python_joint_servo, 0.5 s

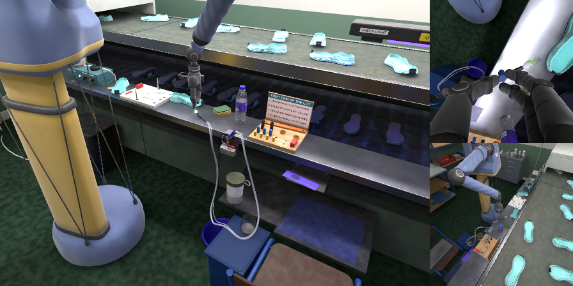R joints 63 93 -109 126 -44 -24 101, 342 -551 883, 7 4 -100, 98 19 8, 2, tips 0 -14 176, 15 16 178, -15 5 176. Torso joints 912. Base. Camera -1011 -1080 1562, 80 24 -55, 30 -96 1
arm.servo_j([1.096, 1.625, -1.905, 2.207, -0.771, -0.420, 1.764])
arm.gripper.move(0.002)
arm.move_thumb(0.000, -0.014, 0.176)
arm.move_index(0.015, 0.016, 0.178)
arm.move_middle(-0.015, 0.005, 0.176)
torso.move(0.912)
base.move(0.000, 0.000, 0.000)

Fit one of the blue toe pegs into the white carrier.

arm.servo_j([1.184, 1.333, -1.947, 2.280, -0.918, -0.554, 2.103])
arm.gripper.move(0.000)
arm.move_thumb(0.000, -0.009, 0.174)
arm.move_index(0.015, 0.008, 0.175)
torso.move(0.914)
